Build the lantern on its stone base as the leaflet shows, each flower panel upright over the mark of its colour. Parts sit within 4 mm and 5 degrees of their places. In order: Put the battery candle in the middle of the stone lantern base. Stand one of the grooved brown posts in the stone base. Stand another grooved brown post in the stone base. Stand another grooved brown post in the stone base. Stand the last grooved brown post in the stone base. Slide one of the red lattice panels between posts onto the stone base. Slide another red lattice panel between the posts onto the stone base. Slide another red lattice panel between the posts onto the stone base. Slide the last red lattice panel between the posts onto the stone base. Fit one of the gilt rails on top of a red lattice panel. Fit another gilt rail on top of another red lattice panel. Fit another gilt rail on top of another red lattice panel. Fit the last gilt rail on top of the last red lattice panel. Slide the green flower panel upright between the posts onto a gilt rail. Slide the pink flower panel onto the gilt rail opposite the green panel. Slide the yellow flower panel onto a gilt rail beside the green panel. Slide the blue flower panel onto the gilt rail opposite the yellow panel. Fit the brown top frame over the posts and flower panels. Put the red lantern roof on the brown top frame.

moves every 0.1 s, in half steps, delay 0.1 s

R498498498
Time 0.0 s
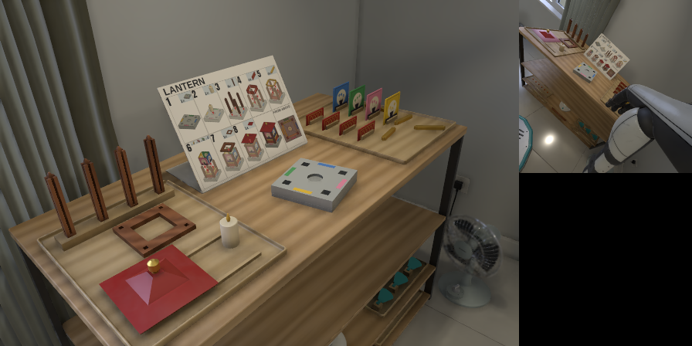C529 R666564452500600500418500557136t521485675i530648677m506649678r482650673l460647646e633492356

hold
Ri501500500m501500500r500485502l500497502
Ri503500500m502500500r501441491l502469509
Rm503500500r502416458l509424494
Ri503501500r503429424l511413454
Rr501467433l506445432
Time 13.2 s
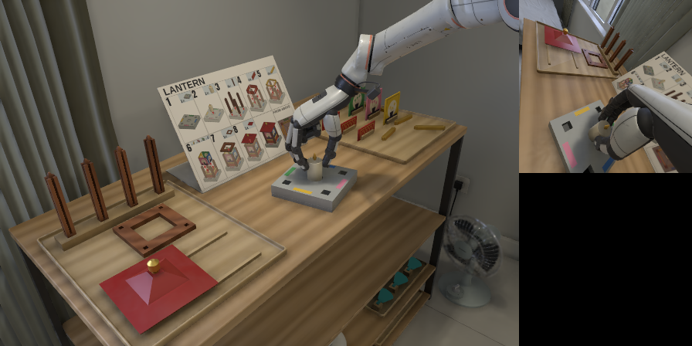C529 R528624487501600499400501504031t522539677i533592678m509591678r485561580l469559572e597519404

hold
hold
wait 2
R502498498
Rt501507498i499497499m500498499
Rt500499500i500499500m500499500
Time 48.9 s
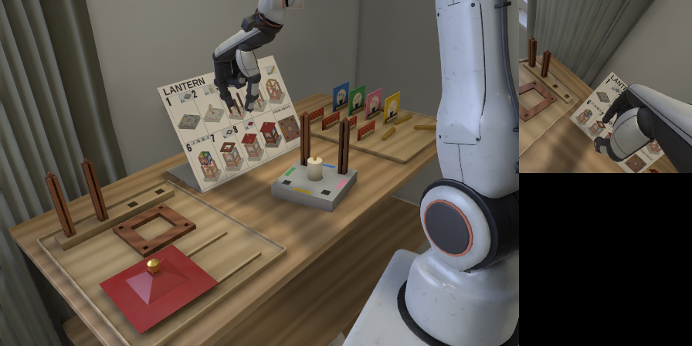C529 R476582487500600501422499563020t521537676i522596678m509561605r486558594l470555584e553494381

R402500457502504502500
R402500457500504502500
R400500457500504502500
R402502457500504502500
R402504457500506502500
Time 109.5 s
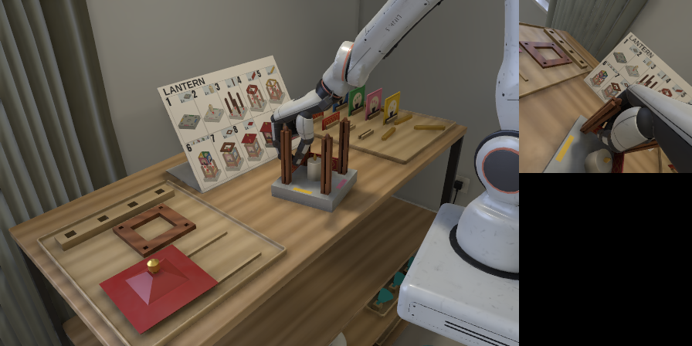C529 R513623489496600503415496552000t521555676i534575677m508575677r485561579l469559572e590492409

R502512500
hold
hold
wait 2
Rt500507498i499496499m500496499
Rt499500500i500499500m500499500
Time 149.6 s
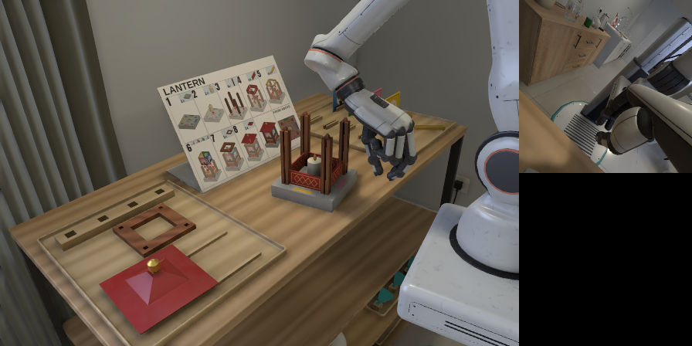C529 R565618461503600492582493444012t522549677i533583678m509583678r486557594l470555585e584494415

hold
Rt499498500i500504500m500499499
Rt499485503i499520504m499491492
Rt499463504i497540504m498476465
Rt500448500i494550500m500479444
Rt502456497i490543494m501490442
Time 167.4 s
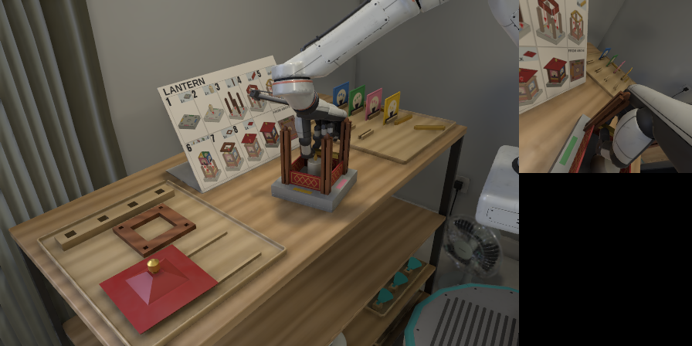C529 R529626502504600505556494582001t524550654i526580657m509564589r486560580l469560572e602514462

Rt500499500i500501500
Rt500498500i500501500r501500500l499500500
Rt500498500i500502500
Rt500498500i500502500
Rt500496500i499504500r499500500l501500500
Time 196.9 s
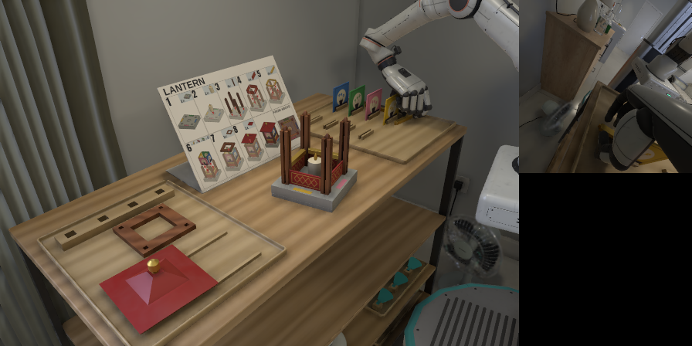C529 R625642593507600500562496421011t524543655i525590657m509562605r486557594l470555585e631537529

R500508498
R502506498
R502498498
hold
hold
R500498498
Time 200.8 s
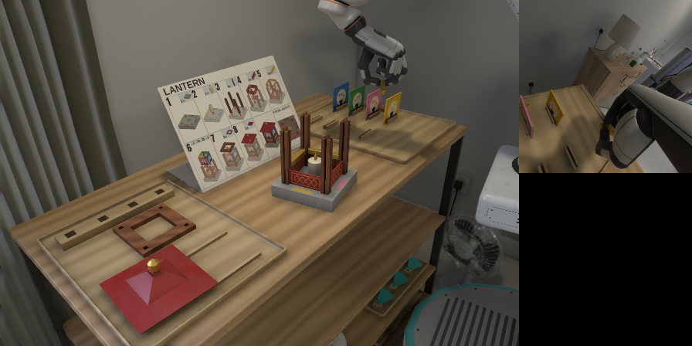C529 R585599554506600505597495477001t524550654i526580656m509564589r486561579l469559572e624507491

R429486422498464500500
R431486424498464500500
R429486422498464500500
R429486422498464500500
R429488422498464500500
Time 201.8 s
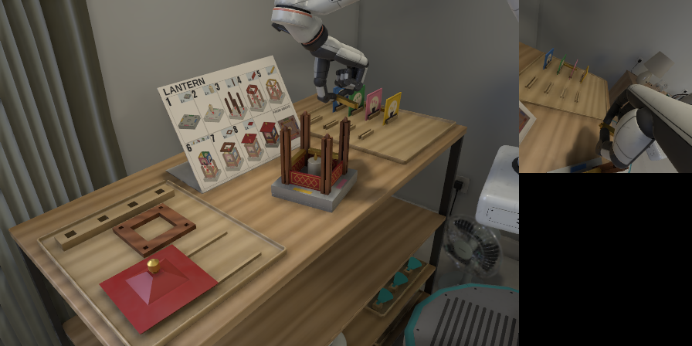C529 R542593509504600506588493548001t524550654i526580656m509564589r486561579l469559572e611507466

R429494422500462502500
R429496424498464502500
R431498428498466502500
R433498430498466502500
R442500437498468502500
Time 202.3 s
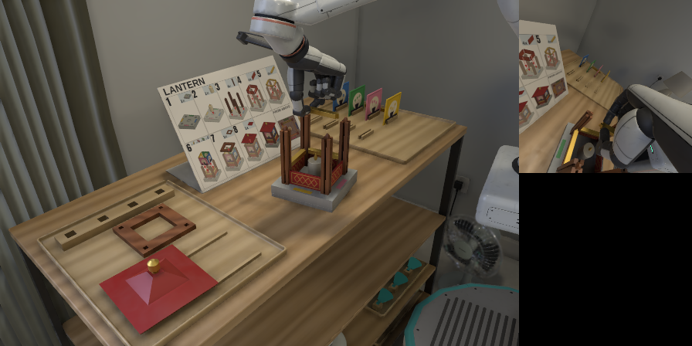C529 R521593488503600507566493575001t524550654i526580656m509564589r486561579l469559572e604513457

R453502450498474502500
R467506465498482504500
R478508478500488504500
R489504491
R498500498498498502500
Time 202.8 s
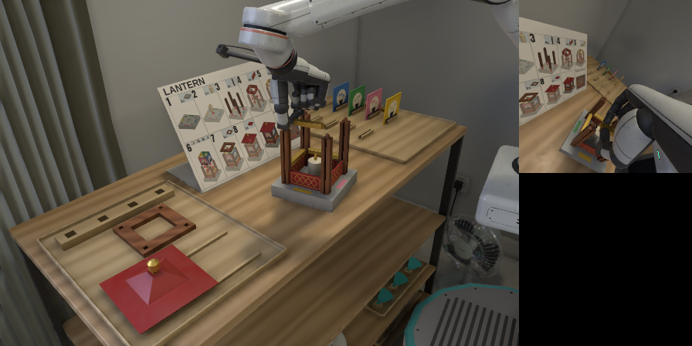C529 R513595479501600508554493584001t524550654i526580656m509564589r486561579l469559572e600516452

hold
hold
hold
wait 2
R504498504
hold
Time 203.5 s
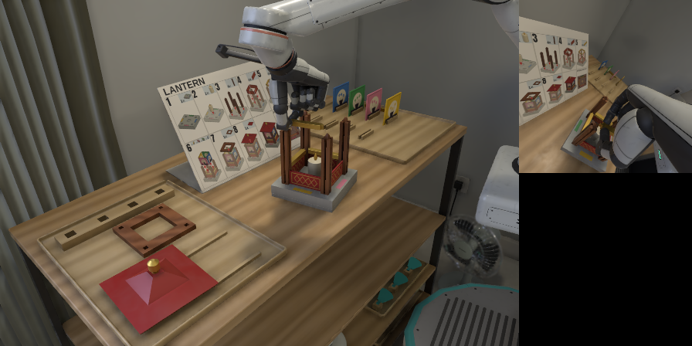C529 R512595479500600507554494584001t524550654i526580656m509564589r486561579l469559572e600516452

R504496504
hold
hold
hold
R504500500
R504500500502502502500
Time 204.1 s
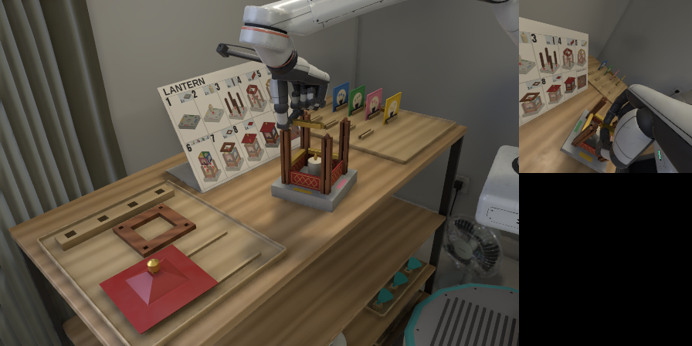C529 R513594480500600507554494584001t524550654i526580656m509564589r486561579l469559572e601515452

R506500499
R506502499500504502500
R506502501500504502500
R506504501
R506506499502502502500
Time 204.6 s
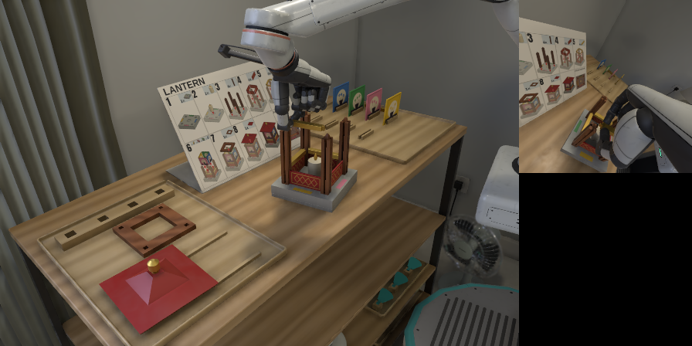C529 R513595480499600508556494583001t524550654i526580656m509564589r486561579l469559572e601515452

R504508500
R504508500500502500500
R502508502
R502508502
R504508502
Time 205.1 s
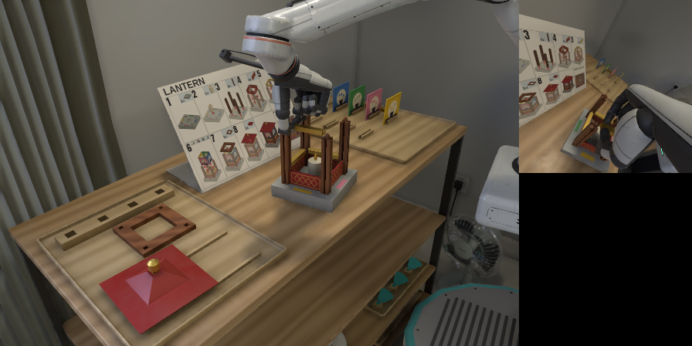C529 R513598480499600509557493582001t524550654i526580656m509564589r486561579l469559572e600516452

R504508500
R502508500
R502506500
R504502502
hold
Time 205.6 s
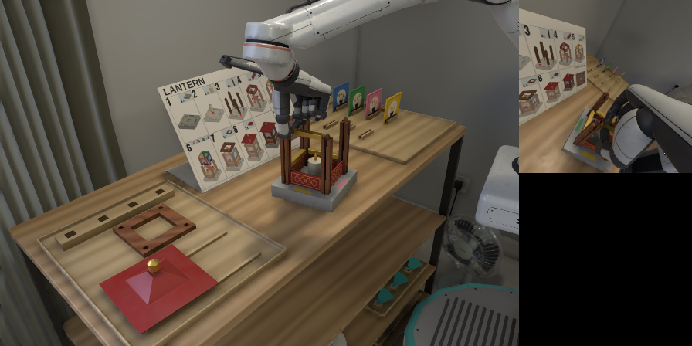C529 R513601480499600509557493582001t524550654i526580656m509564589r486561579l469559572e600516452

hold
R502498500
hold
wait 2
R502514502
R502530502498498500500
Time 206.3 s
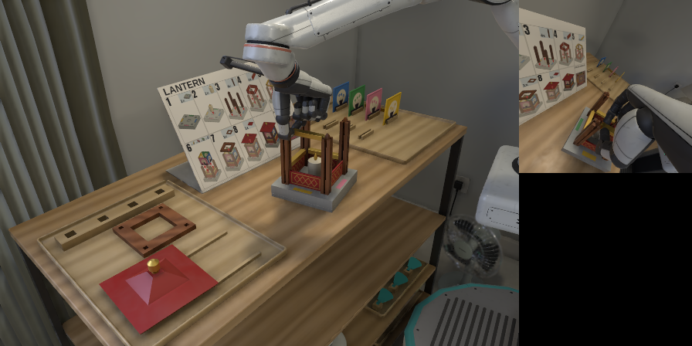C529 R513601480499600509557494582001t524550654i526580656m509564589r486561579l469559572e600516452

R502546500498498498500
R502554500498500498500
R502560500
R502558502498500500500
R504554500
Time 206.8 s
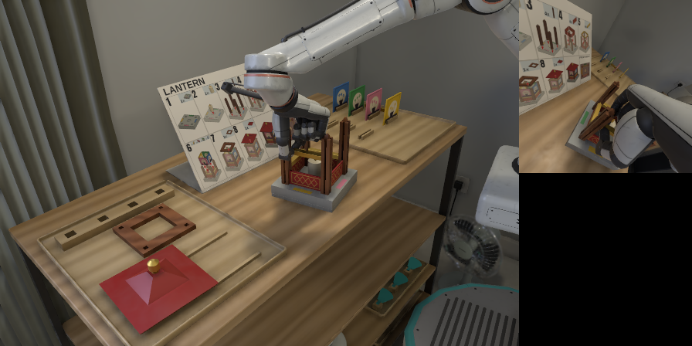C529 R513618480501600507557494582001t524550654i526580656m509564589r486561579l469559572e596521452

R502546500
R502534500
R502522500
R504510500
hold
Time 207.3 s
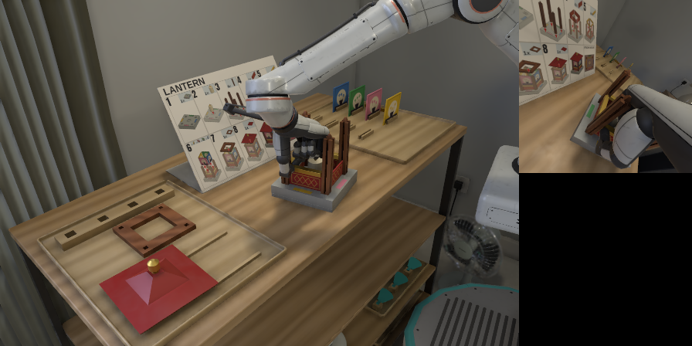C529 R513626480501600506556494582001t524550654i526580656m509564589r486561579l469559572e593524452

hold
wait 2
Rt501504498i501496498
Rt501500500i500499500
Rt500499500i500501500
Rt500498500i500502500
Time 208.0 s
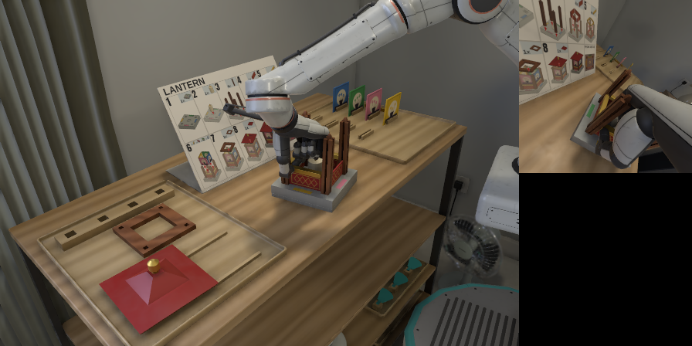C529 R513626480501600506556494582002t525549654i526580657m509564589r486561579l469559572e593524452

Rt500498500i500502500
Rt500497500i500503500
Rt500497500i499503500
Rt500498500i499504500m500499505r500498503l501498503
Rt500500501i499503500m500499508r500499505l501497504
Rm500499508r500495507l501497508
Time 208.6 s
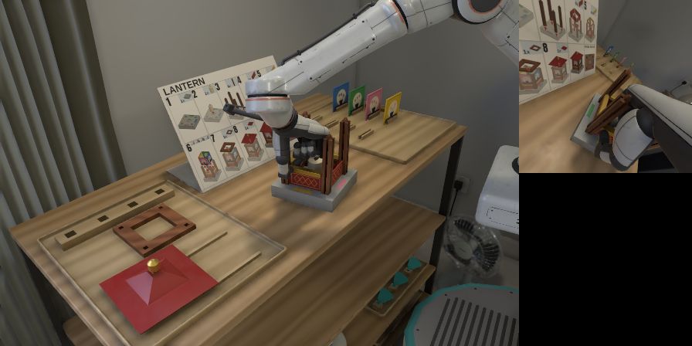C529 R513626480501600506556494582008t524545654i525586657m509563593r486559582l469557575e593524452

R504492500t500501500i500501500m500500509r500498508l500499505
R504480500m500500503r500500506l500499503
R502462500m500500503r500501505l500500502
R502446500m499500503r500500503l501499503
R502434502r499500503
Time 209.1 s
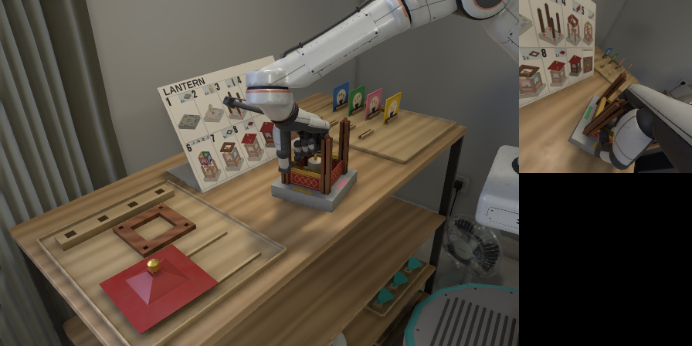C529 R513621480500600506556494582008t524546654i525588657m509562601r486558591l469556581e595522452

R502426502m500500503r500500502l501500503
R500424502m500500503
R502430500
R502444500
R502458500
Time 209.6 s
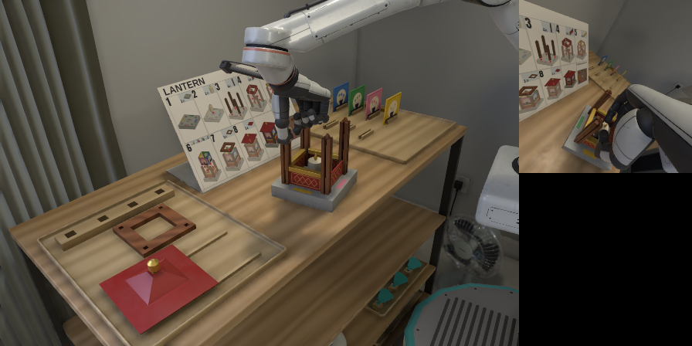C529 R513602480500600506557495582008t524546654i525588657m509562605r486558594l470555584e599517453

R502474500
hold
hold
hold
hold
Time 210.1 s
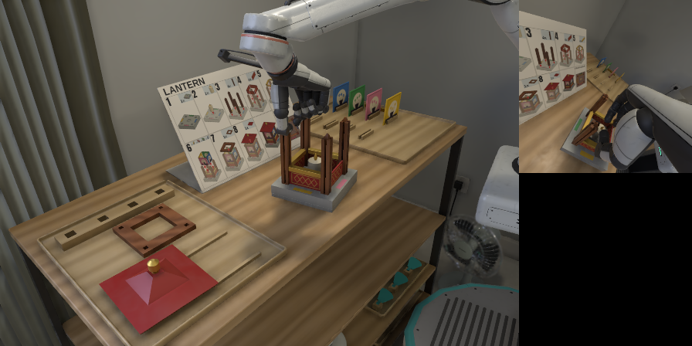C529 R513598480500600507557494582008t524546654i525588657m509562605r486558594l470555584e600516453

R511490507500496500500t500494501i499505500
R520480516500494502500t499488502i498511500
R533474527498490502500t498484506i497515505
R544474540498486502500t495484513i497517515
R557470555498482504500t498486518i498516520
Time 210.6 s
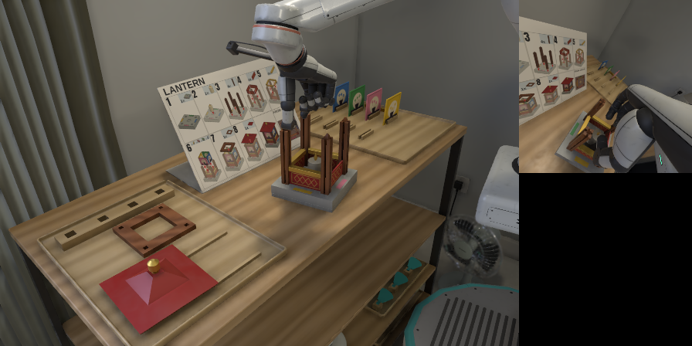C529 R519593485499600506550496586032t522530661i522604664m509562606r486558594l470555584e609508455

R568468566498478504500t500489515i499511514
R575468571496476504500t502494508i500505506
R575470577496474504500
R574472582498474504500i500501500
R572476582498474504500t499498500
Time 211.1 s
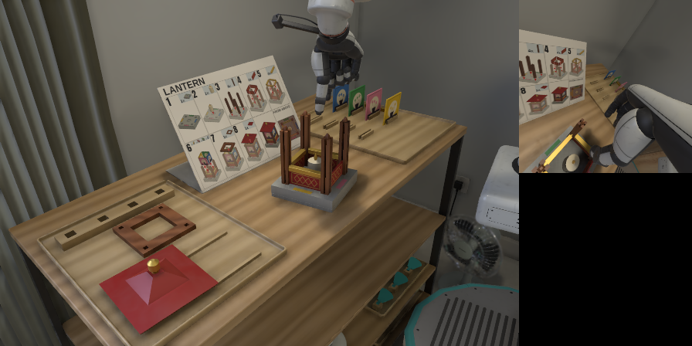C529 R538586505493600501528501596048t522519676i521616678m509562606r486558594l470555584e637494460

R572478584498474502500
R570480586498474502500
R566482588496474504500
R565484590496474504500
R563486593498476502500
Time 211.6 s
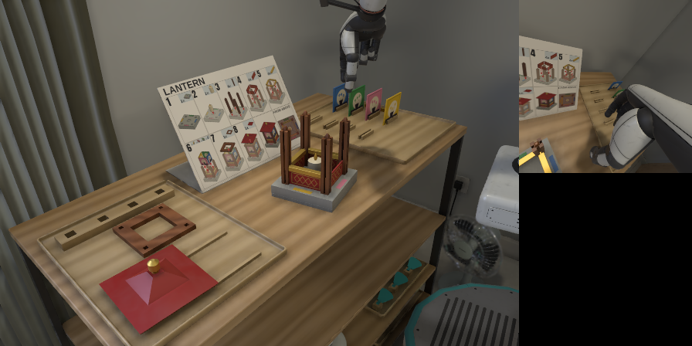C529 R556582527490599494502506600051t521517676i521616678m509562606r486558594l470555584e659491459

R561488597498476502500
R557492595498474504500
R557494595498474504500
R557496599498476502500
R554500602498476502500
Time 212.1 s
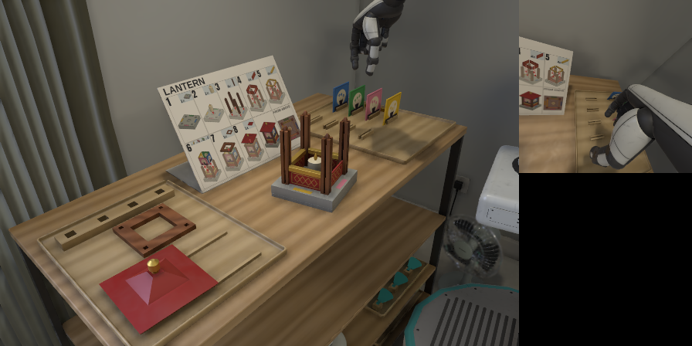C529 R572580553490599487477510597051t521517676i521616678m509562606r486558594l470555584e661491458

R550506602498474502500
R548508602498476502500
R548512602498476500500
R546516602496476500500
R542522603496476502500
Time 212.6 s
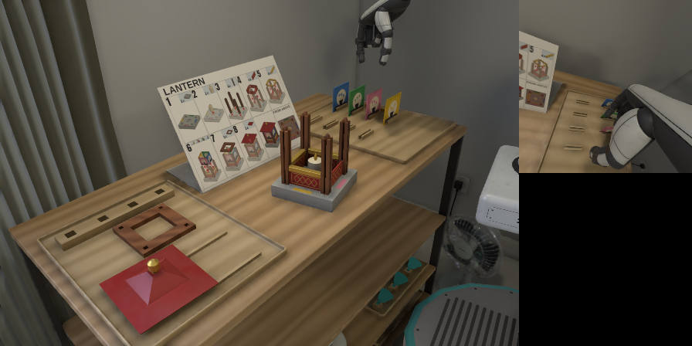C529 R585583579494598480454515588051t521517676i521616678m509562606r486558594l470555584e653493475

R539528601496476502500
R537536597498478500500
R535542593498478500500
R530550588498480500500
R528560586498482500500
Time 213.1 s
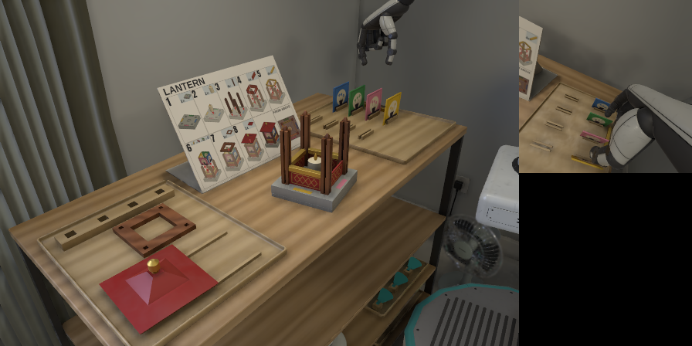C529 R595593605499597475436518574051t521517676i521616678m509562606r486558594l470555584e649504503

R525570576498484500500
R520578566498484502500
R517586553500488502500
R512590539500492500500
R506580524
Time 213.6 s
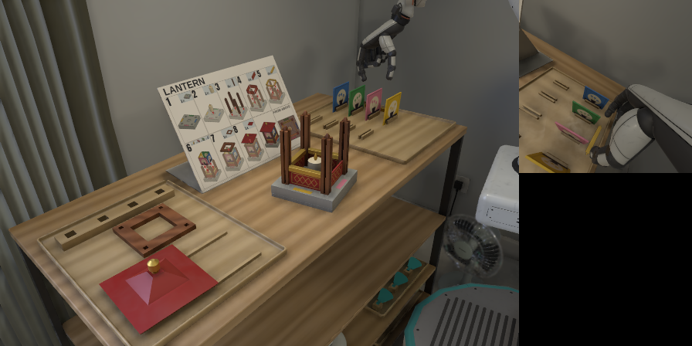C529 R601613622502596472427520565051t521517676i521616678m509562606r486558594l470555584e648519522

R503566512502498500500
R500550502
R500536498
R500518498
hold
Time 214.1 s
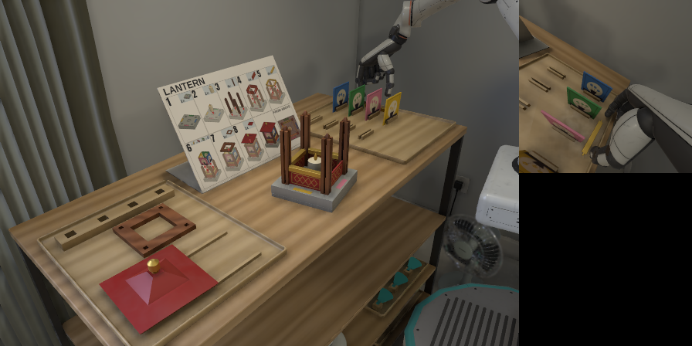C529 R602628624503596472425521563051t521517676i521616678m509562606r486558594l470555584e647528529

hold
hold
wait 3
R500498496
R497498494
hold
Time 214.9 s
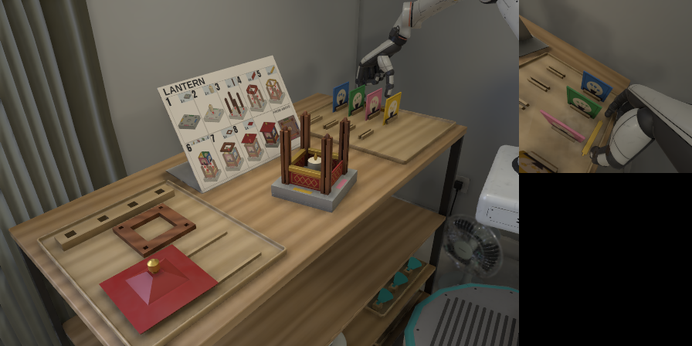C529 R601629624503596473426520564051t521517676i521616678m509562606r486558594l470555584e647528528

hold
hold
R502510496
R502524496
R500528496
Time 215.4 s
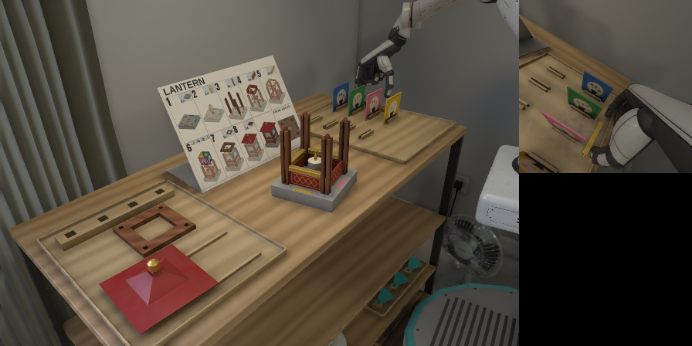C529 R601629624503596473426520564051t521517676i521616678m509562606r486558594l470555584e647528528

R502520496
R509510489
R518502480
R524496474
R527496471
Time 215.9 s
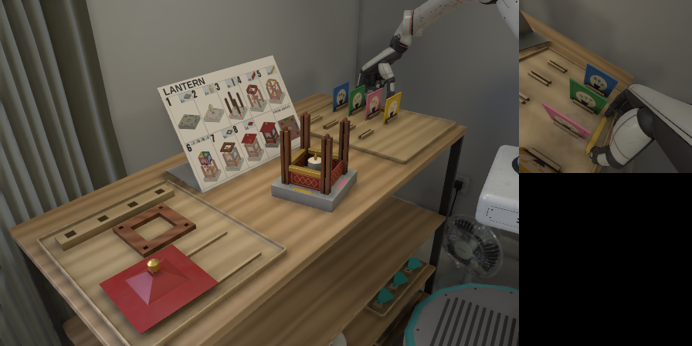C529 R603635622503596472426520564051t521517676i521616678m509562606r486558594l470555584e648528528

R527498471
R529498471
R527498471
R529498471
R530496473498500500500
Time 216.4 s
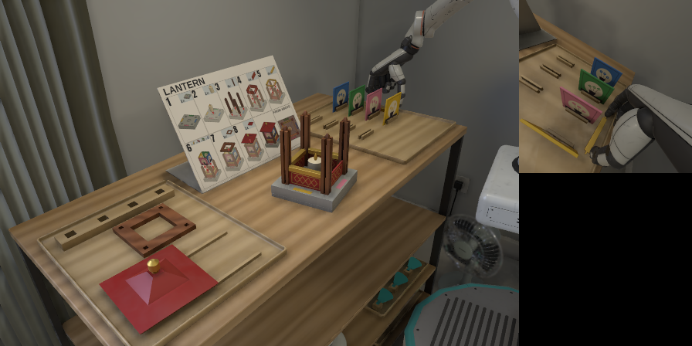C529 R610635615503596473426520564051t521517676i521616678m509562606r486558594l470555584e651521523

R530496475
R530498473
R530498473
R530498473
R530498473
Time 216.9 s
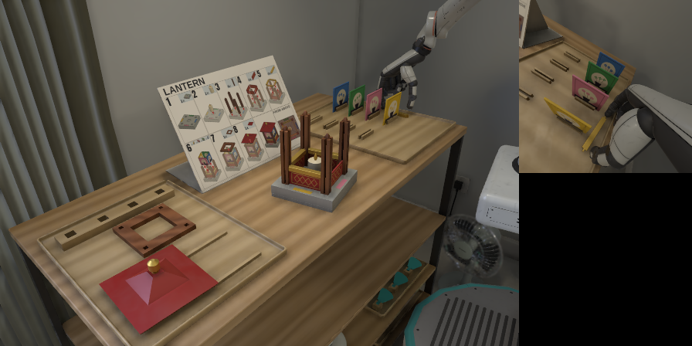C529 R619634607502596473426520564051t521517676i521616678m509562606r486558594l470555584e656515518

R529498471
R527496471
R527498471
R528498473
R528498473
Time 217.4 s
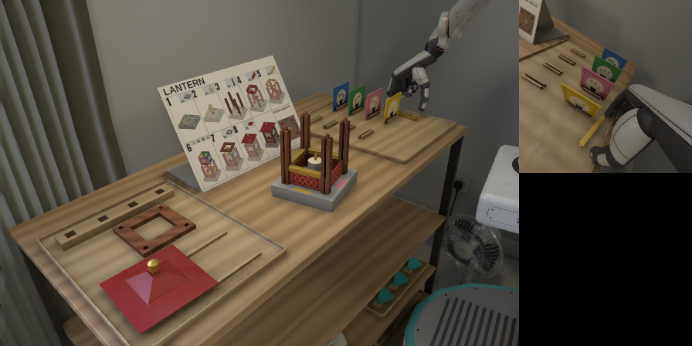C529 R627634600502596473426520564051t521517676i521616678m509562606r486558594l470555584e659510513

R528498473
R527498471
R527498471
R524498476
R518498480
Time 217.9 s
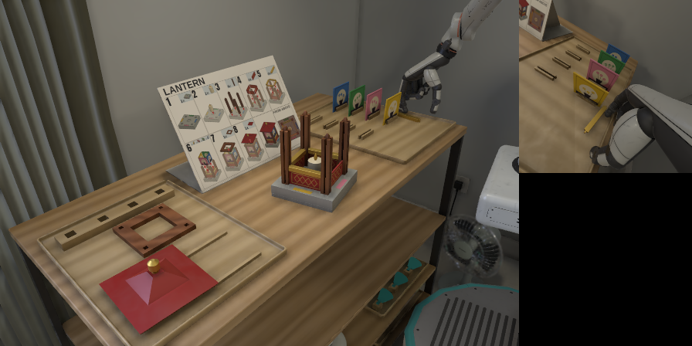C529 R634634593502596473426520564051t521517676i521616678m509562606r486558594l470555584e662507509

R509494491
R502492498
R496486502
R496480500
R498476500
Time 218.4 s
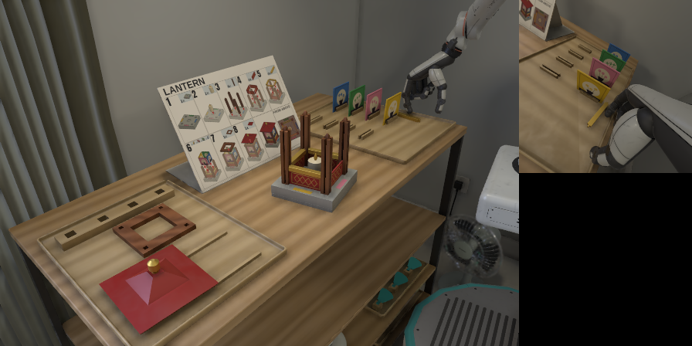C529 R636632592502596472426520564051t521517676i521616678m509562606r486558594l470555584e662506507

R498478500
R498486500
hold
R500498498
hold
hold
